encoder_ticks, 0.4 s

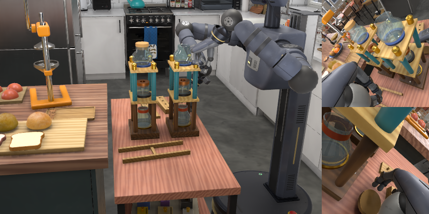R joints 98 15 -117 117 -132 75 -67, 464 3 35, 0 0 -100, 100 2 0, 64, tips 15 7 124, 24 86 126, 6 86 126, -10 40 66, -22 39 60. L joints 87 72 -51 106 103 -88 -3, 468 320 322, 0 0 -100, -76 65 0, 0, tips 13 -39 125, 18 -50 125, 6 -43 73, -10 -40 65, -21 -39 59. Torso joints 589. Base. Camera 865 1621 699, -17 -92 -36, -98 18 0
3166,2217,715,3374,546,2900,1291,64,15,7,124,24,86,126,6,86,126,-10,40,66,-22,39,60,3041,2869,1468,3256,3216,1044,2018,0,13,-39,125,18,-50,125,6,-43,73,-10,-40,65,-21,-39,59,589,0,0,2048

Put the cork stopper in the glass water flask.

3154,2213,707,3368,531,2899,1298,49,15,14,124,24,78,126,6,76,126,-10,40,66,-21,39,60,3041,2869,1468,3256,3216,1044,2019,0,14,-42,124,17,-52,125,6,-43,73,-10,-41,65,-20,-39,59,589,0,0,2048
